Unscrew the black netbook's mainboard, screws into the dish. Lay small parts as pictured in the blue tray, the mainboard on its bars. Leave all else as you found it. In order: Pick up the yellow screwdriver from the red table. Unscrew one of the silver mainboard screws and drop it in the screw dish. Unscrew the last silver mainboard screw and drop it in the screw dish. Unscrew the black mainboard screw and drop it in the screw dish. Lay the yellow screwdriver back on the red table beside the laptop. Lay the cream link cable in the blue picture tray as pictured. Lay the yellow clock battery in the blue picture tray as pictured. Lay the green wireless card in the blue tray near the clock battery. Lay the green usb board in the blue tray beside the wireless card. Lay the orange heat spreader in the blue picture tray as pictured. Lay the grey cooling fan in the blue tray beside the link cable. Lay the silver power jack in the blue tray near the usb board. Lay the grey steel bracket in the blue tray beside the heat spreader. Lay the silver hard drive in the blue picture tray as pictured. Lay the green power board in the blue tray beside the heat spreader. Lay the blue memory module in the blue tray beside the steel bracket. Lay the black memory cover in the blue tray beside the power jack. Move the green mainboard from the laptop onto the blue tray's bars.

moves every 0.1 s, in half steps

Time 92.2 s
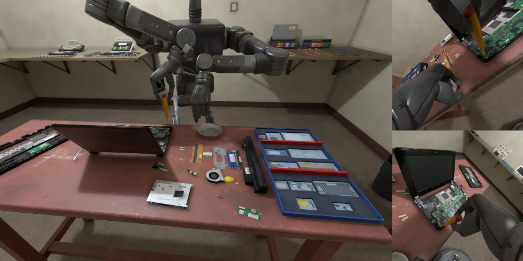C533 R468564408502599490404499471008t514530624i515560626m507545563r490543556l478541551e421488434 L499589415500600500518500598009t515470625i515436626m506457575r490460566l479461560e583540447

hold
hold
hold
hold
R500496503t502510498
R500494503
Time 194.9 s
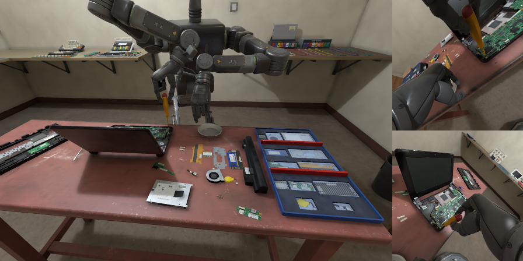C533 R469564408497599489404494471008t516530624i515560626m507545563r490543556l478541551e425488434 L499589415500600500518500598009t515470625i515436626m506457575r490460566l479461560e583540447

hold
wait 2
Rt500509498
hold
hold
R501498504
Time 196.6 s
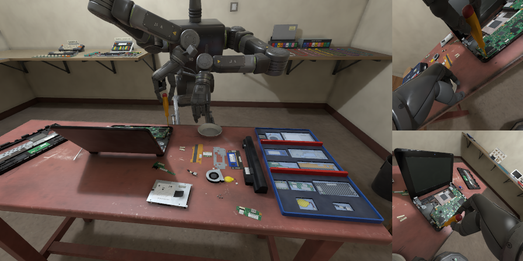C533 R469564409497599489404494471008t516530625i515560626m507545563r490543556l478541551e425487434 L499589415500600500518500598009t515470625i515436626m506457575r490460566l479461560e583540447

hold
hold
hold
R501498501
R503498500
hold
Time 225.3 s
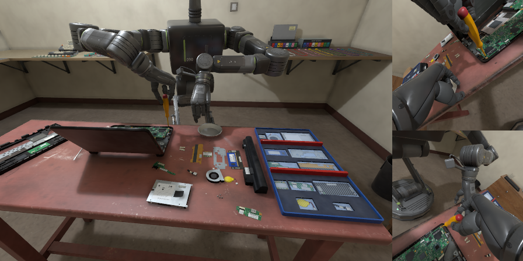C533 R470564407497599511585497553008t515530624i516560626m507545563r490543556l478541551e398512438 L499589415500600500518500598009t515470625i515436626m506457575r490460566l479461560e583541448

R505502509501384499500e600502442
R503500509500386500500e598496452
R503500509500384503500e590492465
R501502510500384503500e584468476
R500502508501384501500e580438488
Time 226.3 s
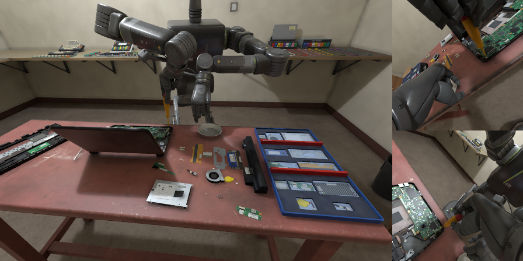C533 R470564408488599500462495592008t515530624i515560626m507545563r490543556l478541551e427502428 L499589415500600500518500598009t515470625i515436626m506457575r490460566l479461560e583541447

hold
hold
hold
hold
hold
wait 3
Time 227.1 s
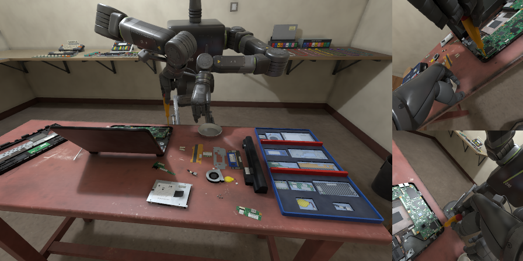C533 R470564408488599500462495592008t515530624i515560626m507545563r490543556l478541551e427502428 L499589415500600500518500598009t515470625i515436626m506457575r490460566l479461560e583541447

hold
hold
R501486501
R501474501
R501476501
hold
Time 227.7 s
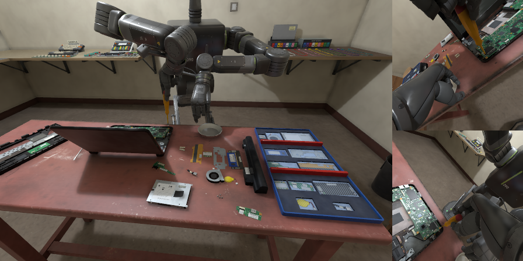C533 R470561408488599500462495592008t515530624i516560626m507545563r490543556l478541551e427500428 L499589415500600500518500598009t515470625i515436626m506457575r490460566l479461560e583541447

hold
hold
R500498503
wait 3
R520486498500518500500e514492500 L531492507
R540478493500538500500 L566486512
R560480491499556501500 L596480517
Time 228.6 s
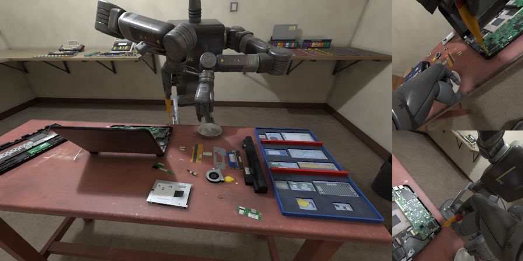C533 R473559407488599501474495596008t515530624i516560626m507545563r490543556l478541551e430499428 L505588416500600500518500598009t515470625i515436626m506457575r490460566l479461560e589540450

R567494489499566501500 L608480519e600480554
R570500487500570500500 L611478519
R570500487499572499500e520506495 L611478519
R570500487499574499500e509514495 L608476519
R568500488497574500500e496526493 L603478519
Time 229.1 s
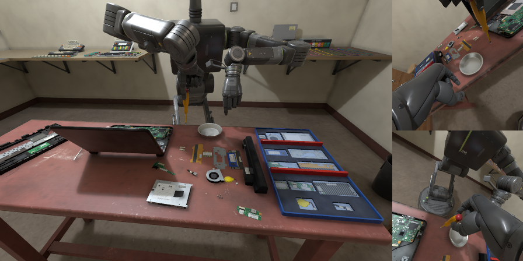C533 R491558404490599508534496594008t515530624i516560626m507545563r490543556l478541551e435502426 L533583420500600500518500598009t515470625i515436626m506457575r490460566l479461560e614535467

R567502489500574500500e485542492 L587482514
R563504488500570500500e480548494 L568486511
R548514490499554499500e488542493 L535492508
R533522494499534499500e492532497 L513496505
R514516498499516499500
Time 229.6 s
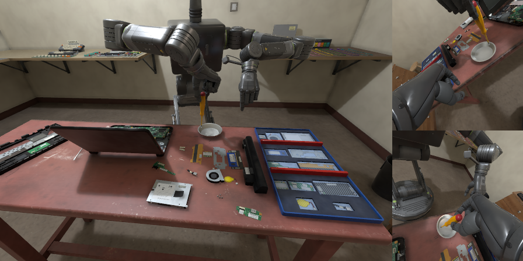C533 R506561401494599512576496565008t515530624i516560626m507545563r490543556l478541551e432511425 L548580423499600500518500598009t515470625i515436626m506457575r490460566l479461560e625531481

hold
hold
hold
hold
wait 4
R496500501 L497498500
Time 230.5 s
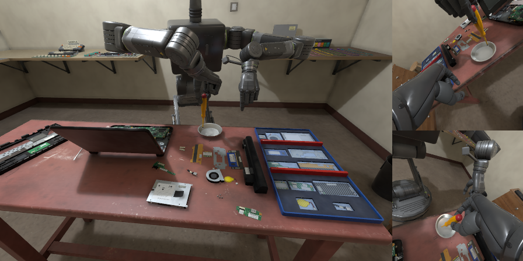C533 R506562401495599512577496563008t515530624i516560626m507545563r490543556l478541551e432512425 L548580423500600500518500598009t515470625i515436626m506457575r490460566l479461560e625531481

hold
hold
hold
R494496503
R490496501
R486496500
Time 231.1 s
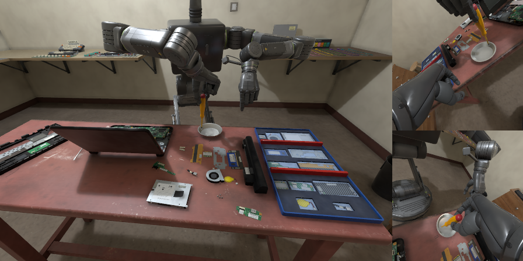C533 R505562401495599512577496563008t515530624i516560626m507545563r490543556l478541551e431512425 L548580423500600500518500598009t515470625i515436626m506457575r490460566l479461560e624531480

R486498500
R486498500
R487498501
R487498501
R487498501
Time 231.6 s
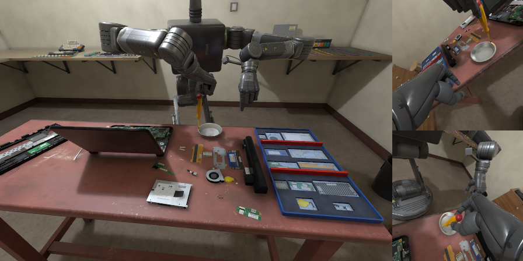C533 R502562401495599512577496563008t515530624i516560626m507545563r490543556l478541551e428513425 L548580423500600500518500598009t515470625i515436626m506457575r490460566l479461560e624531480

R486498500
R486496500
R487488501
R489480500
R493482501
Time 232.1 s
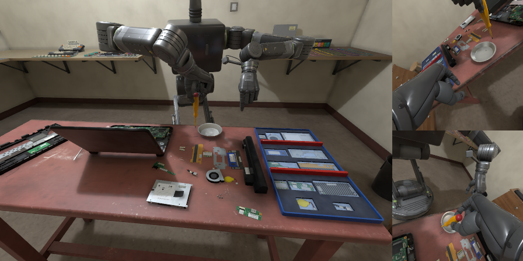C533 R499560400495599512577496563008t515530624i516560626m507545563r490543556l478541551e426512426 L547580423500600500518500598009t515470625i515436626m506457575r490460566l479461560e624531480

hold
hold
R499498501
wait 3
R488484508500520500500e469486510
R478472515500542500500e434474523
R465474522499562499500e404472538 L497496503
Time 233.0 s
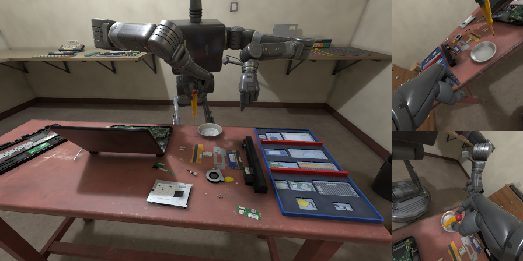C533 R497557401496599512585497552008t515530624i516560626m507545563r490543556l478541551e420509428 L548580423500600500518500598009t515470625i515436626m506457575r490460566l479461560e625532480

R458488526499572499500e389482552
R455496528499578499500e392482560
R457500527499578499500e404476565
R458498528500580500500e416470571
R458500528500578500500e428470570
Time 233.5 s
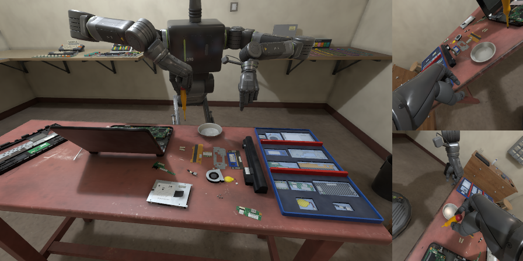C533 R486557407505599510599496488008t515530624i516560626m507545563r490543556l478541551e394503443 L547580423500600500518500598009t515470625i515436626m506457575r490460566l479461560e624531480

R458498526500578500500e441464569
R455498523500578500500e454464565
R454498518500580500500
R456498514500580500500e467494544
R454498507500580500500e471520527
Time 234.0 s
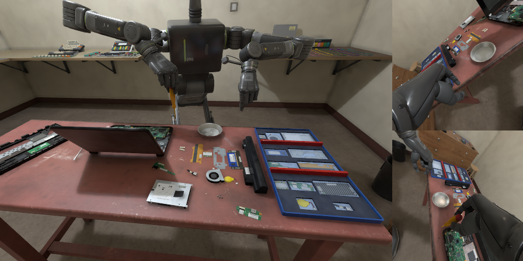C533 R475557412511599505569496428008t515530624i516560626m507545563r490543556l478541551e382496459 L547580423500600500518500598009t515470625i515436626m506457575r490460566l479461560e624531480

R453498500499580501500e484520512 L496496498
R453498494499580501500e497502503 L472492491
R454498491499580501500e510488493 L444488478
R455498487499580501500e520476484 L413490466
R455498484500580503500 L394500457
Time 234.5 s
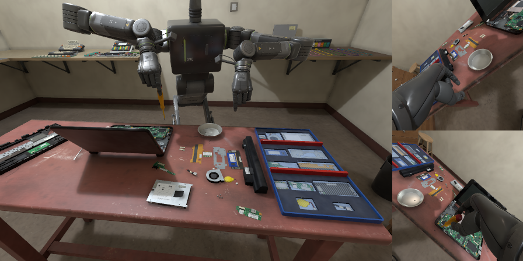C533 R463557411511599496506495400008t515530624i516560626m507545563r490543556l478541551e381497460 L537578418500600500518500598009t515470625i515436626m506457575r490460566l479461560e617532470

R457498483500578503500 L385508454
R458498482500580503500 L383508454e394508416
R460498480500580503500 L384506455e391504427
R463498478500580503500 L385506454499502499500e390502438
R463498478501580501500 L385508454e387508450
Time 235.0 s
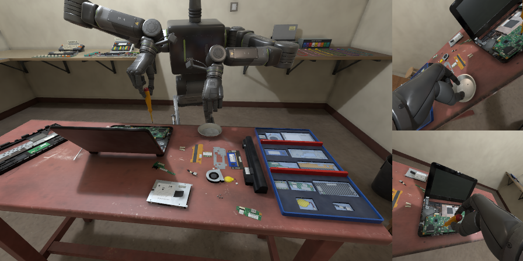C533 R452557405505599490441495419008t515530624i516560626m507545563r490543556l478541551e391491452 L507581406500600501519499598009t515470625i515436626m506457575r490460566l479461560e589534449

R463498478501580501500 L385508454e384508458
R463498478501578501500e548486469 L387510455e384508469
R464498476501578501500e548484472 L394512457e387508479
R464498476501578501500e543490473 L422524469e415512492
R464502479501576501500e535506473 L455536482
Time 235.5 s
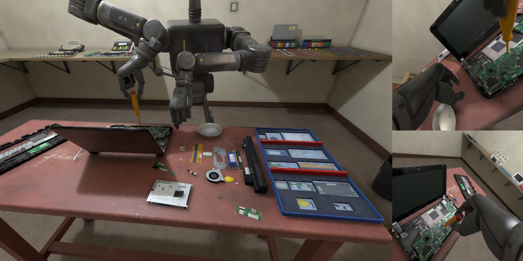C533 R442557398497599490403495477008t515530624i516560626m507545563r490543556l478541551e402488444 L480585395501600501519499598009t515470625i515436626m506457575r490460566l479461560e561536442

R469512482500562503500e526514475 L483526491
R479522487500544503500 L496510498
R489518494500522503500
R497506500500508500500 L503498503499500501500
hold
